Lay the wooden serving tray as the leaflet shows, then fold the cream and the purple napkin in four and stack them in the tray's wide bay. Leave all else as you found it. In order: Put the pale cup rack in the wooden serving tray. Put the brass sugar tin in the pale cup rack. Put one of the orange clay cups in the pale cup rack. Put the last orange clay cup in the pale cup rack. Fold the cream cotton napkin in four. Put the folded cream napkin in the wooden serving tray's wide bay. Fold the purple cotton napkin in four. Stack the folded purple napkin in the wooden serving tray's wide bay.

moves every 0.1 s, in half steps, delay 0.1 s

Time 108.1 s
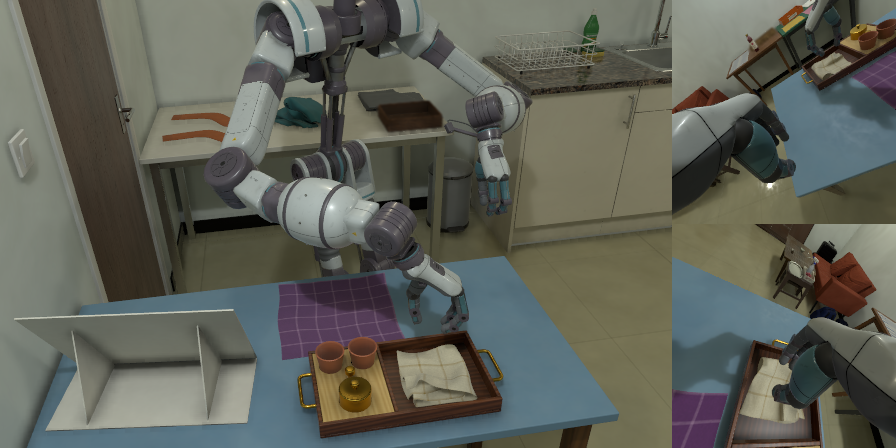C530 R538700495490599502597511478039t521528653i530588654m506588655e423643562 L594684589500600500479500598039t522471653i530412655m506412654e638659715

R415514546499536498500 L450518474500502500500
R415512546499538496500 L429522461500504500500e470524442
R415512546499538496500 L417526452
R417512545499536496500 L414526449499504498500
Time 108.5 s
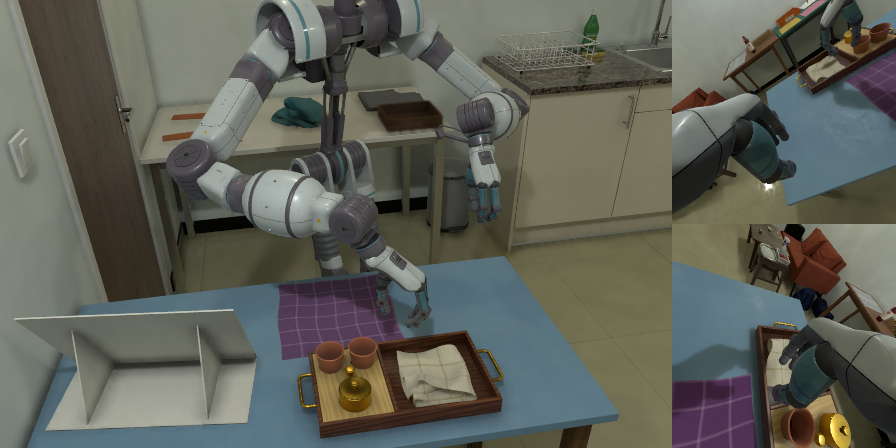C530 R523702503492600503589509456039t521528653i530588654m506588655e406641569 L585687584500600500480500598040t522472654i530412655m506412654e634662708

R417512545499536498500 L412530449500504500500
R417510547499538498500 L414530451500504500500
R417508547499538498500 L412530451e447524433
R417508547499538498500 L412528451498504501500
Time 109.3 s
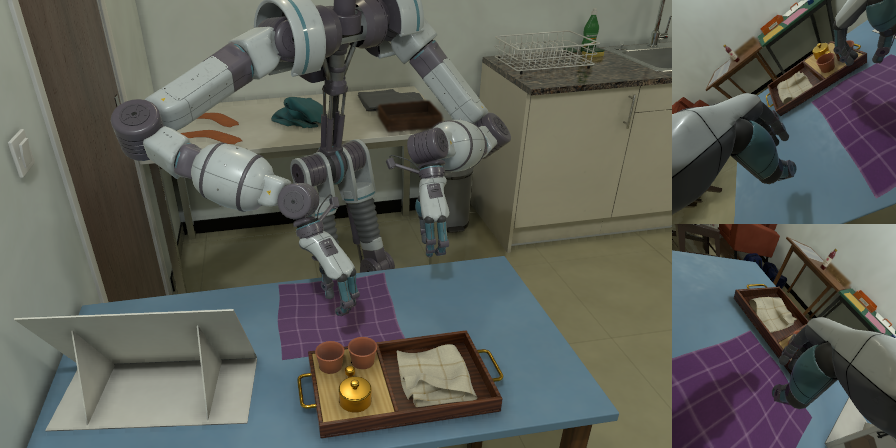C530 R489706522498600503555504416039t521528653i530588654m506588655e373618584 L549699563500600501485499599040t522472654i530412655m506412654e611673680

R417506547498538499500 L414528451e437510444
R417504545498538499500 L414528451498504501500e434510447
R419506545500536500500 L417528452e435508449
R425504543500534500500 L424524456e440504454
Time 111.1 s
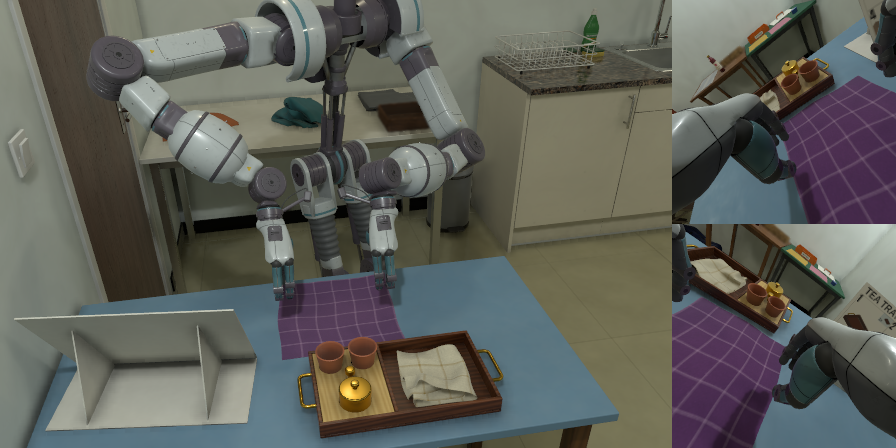C530 R459708539500600500511500401040t521528653i530588654m506588655e367583584 L519709545500600500489500599040t522472654i530412655m506412654e588676660

R504550501502502499500 L502550501502502499500
R503572503 L503574503
R501572502 L502572501
R500562500 L502562501
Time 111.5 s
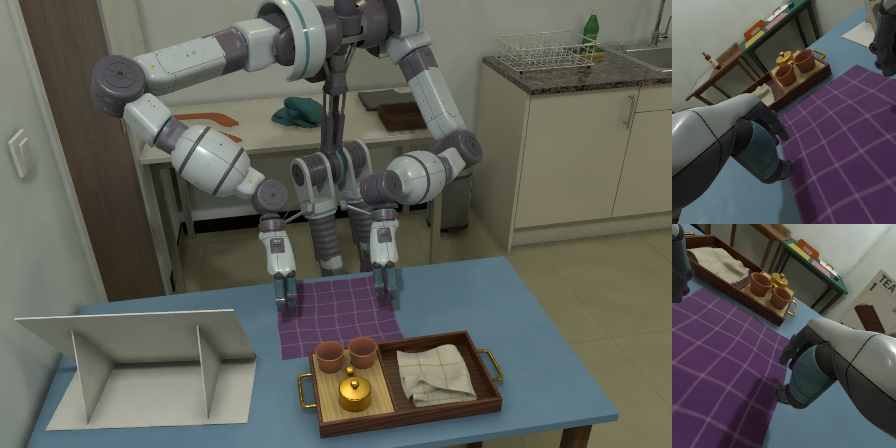C530 R460720539500600501510501401040t521528653i530588654m506588655e366598586 L519721546500600501490499599040t522472654i530412655m506412654e586679663

R501558502 L501560502
R501546502 L501548502
R501528502 L500528500
R500512500 L500512500
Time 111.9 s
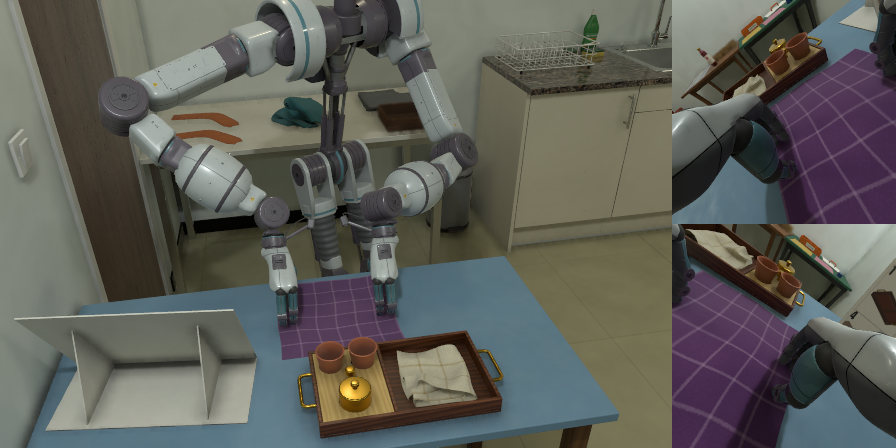C530 R460729539500600500510500401039t521528653i530587654m506588654e365608589 L519729546500600500490500599040t522472654i530413655m506412654e584682666

R500510500501500502500
hold
R500508500i500501501 L500510500t500501500
Li501499500
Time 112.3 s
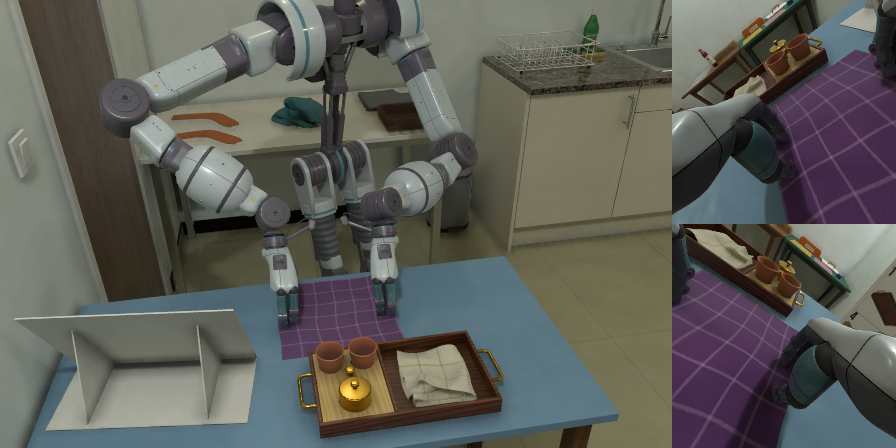C530 R460729539500600500510500401039t521528653i530587654m506588654e365609589 L519729546500600500490500599039t521472653i529412655m506412654e584682666

Rt500499501i500502501
hold
L502510499502500499500t500502500
Rm501501501
Rt500503500i500497500m500497500 L500508500t500497500i500503500m500503500
Rt500506500i500495500m500495500 L500508500t500496500i500504500m500504500
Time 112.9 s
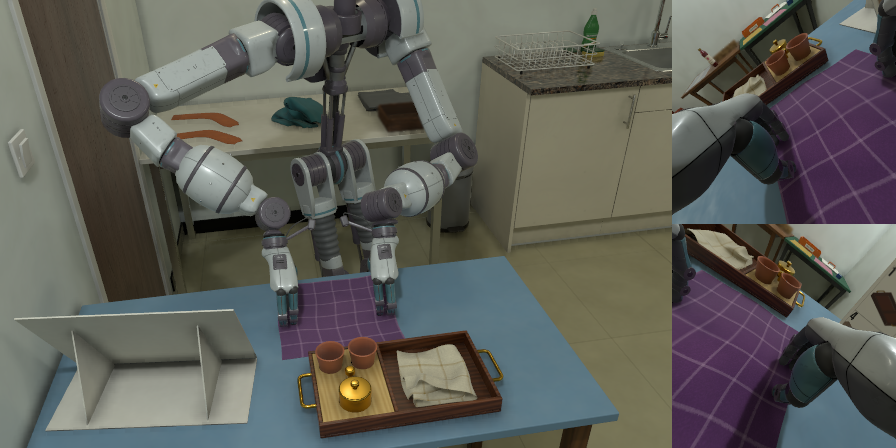C530 R460729539500600500510500401039t521529653i530587655m506588654e365608589 L519729546500600500490500599040t521472653i530412654m506412654e584682666

R498508501m500495500 Lm500504500
R498506501t500507500i500494500m500495500 Lt500495500i500505500m500504500
Rt500507500i500494500m500495500 Li500504500m500504500
R499508498i500494500m500495500 Lt500495500i500505500m500504500
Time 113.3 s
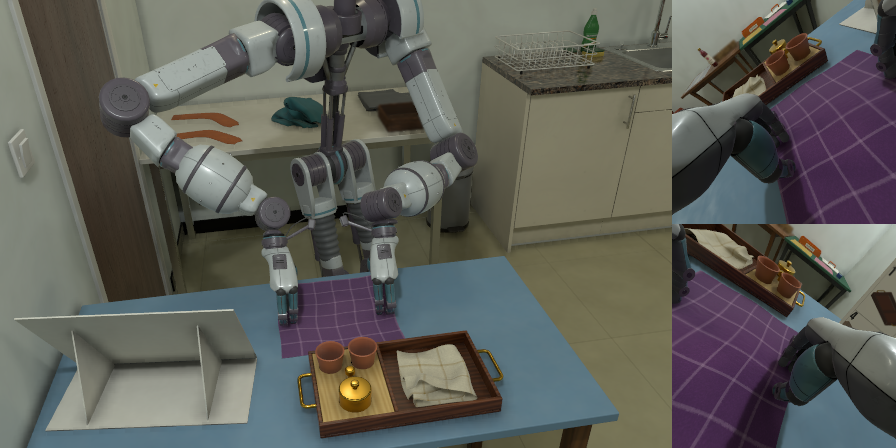C530 R460729540500600500510500401030t521532654i530583655m506583655e365608589 L519729546500600500490500599033t521469653i530415654m506416654e584682666

Rt500507499i500494500m500495500 L502508499t500495500i500505500m500504500
Rt500508499i500494500m500495500 Lt500494500i500505500m500504500
Rt500508499i500494500m500495500 Lt500494499i500505500m500504500
R498508501502500499500t500505500i500493500m500495500 Lt500493499i500505500m500504500
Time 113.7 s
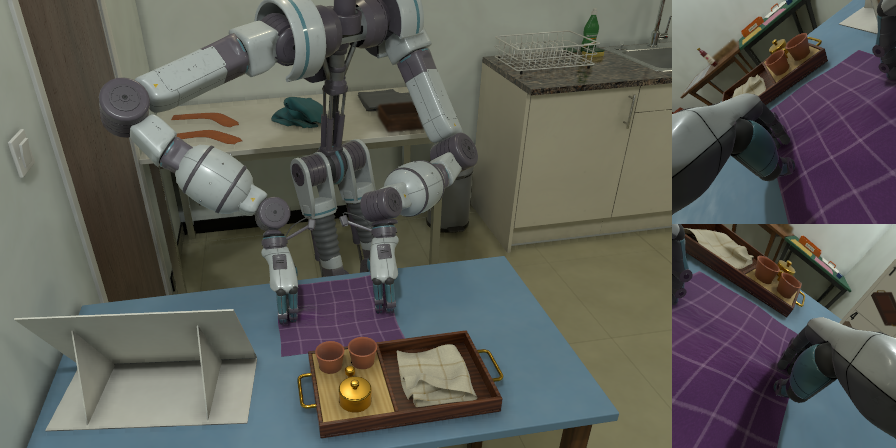C530 R460729539500600500510500401015t521540653i530576655m506576655e365608589 L519729546500600501490499599025t521466654i530421655m506422654e584682666

R499508502t500504500i500493499m500495500 Lt500493499i500505500m500504500
Rt500504500i500493499m500495500 Lt500496500i500505500m500504500
Rt500505500i500494500m500495500 L502510501502500499500t500497500i500505500m500504500
Rt500504500i500495500m500495500 Lt500497500i500506500m500504500
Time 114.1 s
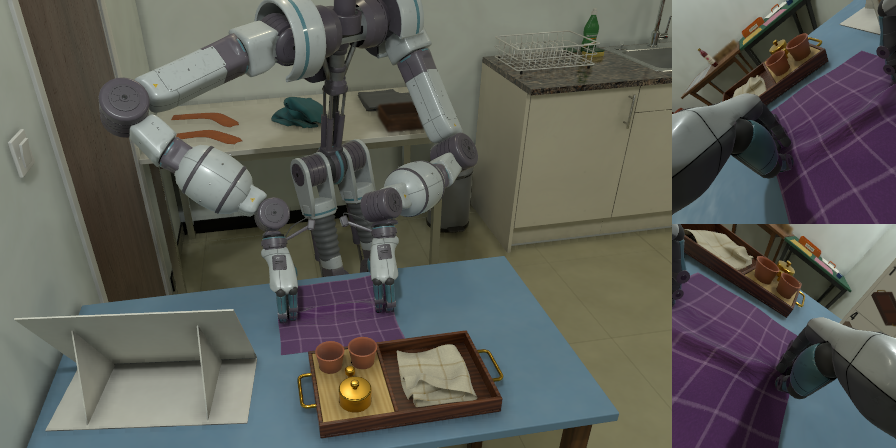C530 R460729539500600500510500401004t521545653i530569655m506570655e365608589 L519729546500600500490500599013t521460653i530426655m506426654e584682666

R500508500t500505500i500494500m500495500 Lt500496500i500506499m500504500
R500510500502500501500t500506500i500494499m500494500 L501510502504500499500t500496500i500507499m500505500
Rt500502499i500498499m500497499 Lt500495500i500502499m500505500
R499510502t501511497i500492497m500496498 Lt500495500m500505500
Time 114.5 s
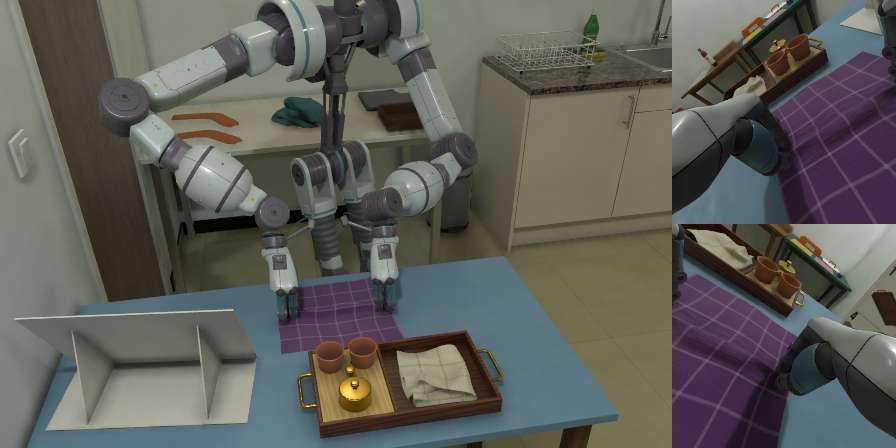C530 R460729539500600501510501401000t521545655i530565656m506565656e365608589 L519729546500600501490499599005t521457653i530431655m506432654e584682666

Rt502518494i500488496m500493497 Lt500499500m500505500
Rt502524493i499486495m501491497 L502510499m500505500
Lt500495499i500502500m500501500
R499508502 Lt501488497i500506498m500501499
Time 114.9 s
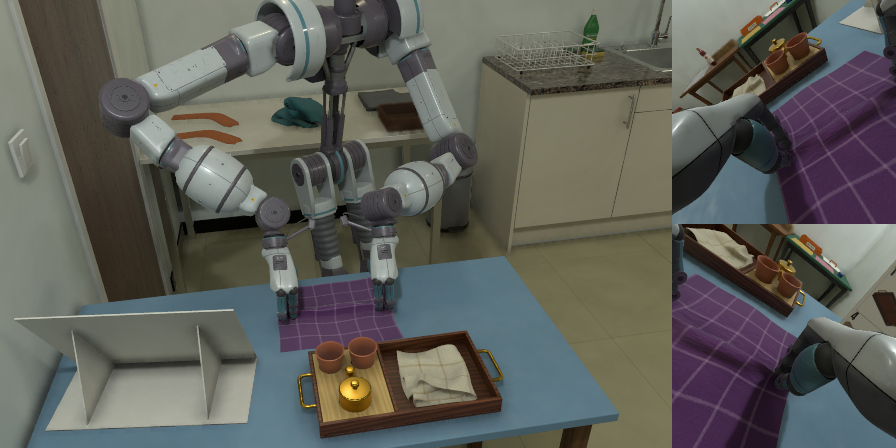C530 R460729539500600501510501401000t521545654i530563655m505565655e365608589 L519729546500600501490499599002t521456654i530430655m506437655e584682665

Rt502523492 Lt502482494i500510496m501503497
Rm500492496 Lt502481494i499511496m501505497
hold
hold
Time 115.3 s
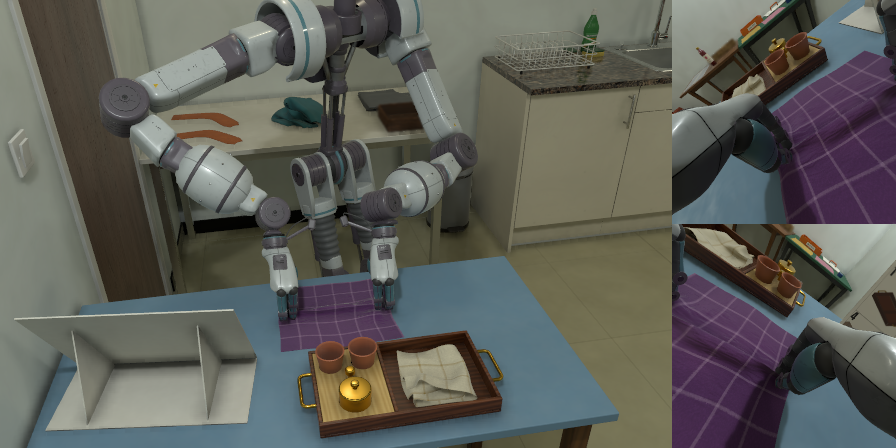C530 R460729539500600501510501401000t521545655i529564655m506564655e365608589 L519730546500600501490499600000t522451653i530433654m506436654e584682665

hold
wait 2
R499494502 L502494501
R499476502500500500500 L502476501500498500500
R500450500 L503450497i500508497
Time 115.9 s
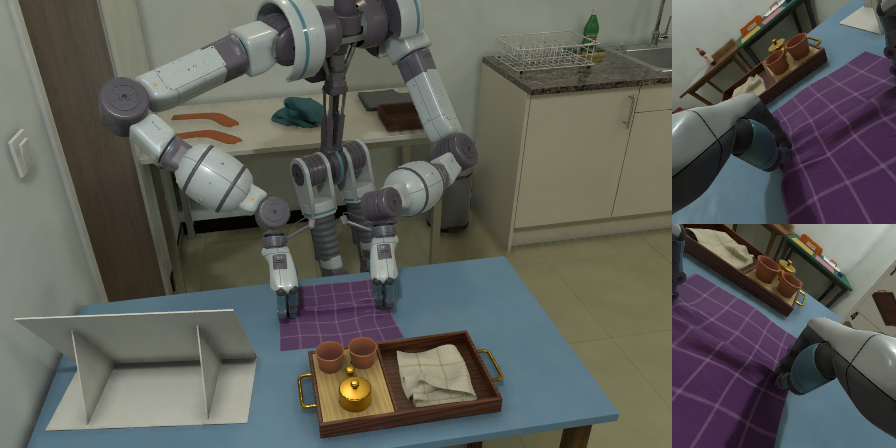C530 R460728540500600502510502401000t521545655i529564655m505565656e365607589 L519729546500600501490499599000t523449652i529435653m506436654e584682666

R501432498498500501500 L501432498498500501500
R501424496 L501424496e513478480
R500426494 L500426494m500505498e512476474
R500426485500500500500 L500426485e508474469
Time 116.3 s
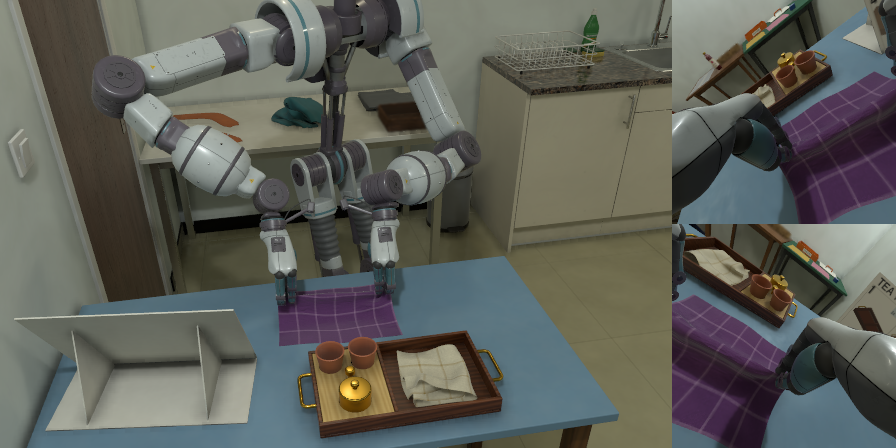C530 R460712539500600500510500401000t521545655i529564655m505565656e366589585 L520712545500600500490500599000t523449652i529435653m506436654e587678662

R501432481 L501434481
R503438466 L503438466
R505448451 L504448451
R506460436 L506460438e496456447
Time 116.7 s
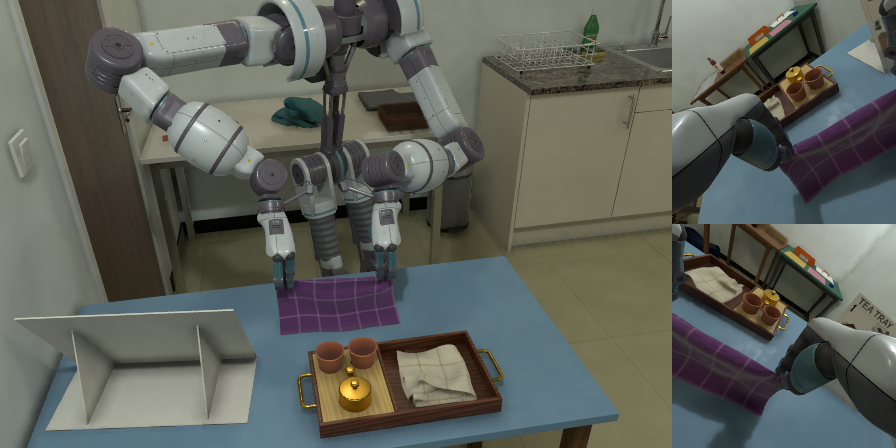C530 R461699532500600500510500401000t521545655i529564655m505565656e368577584 L520699538500600500490500599000t523449652i529435653m506437654e586672654

R505472432 L505472432e513436439
R506476428 L508476428499500498500e524418434
R506478430 L509478431e524412436
R505482443 L508482444e521422449
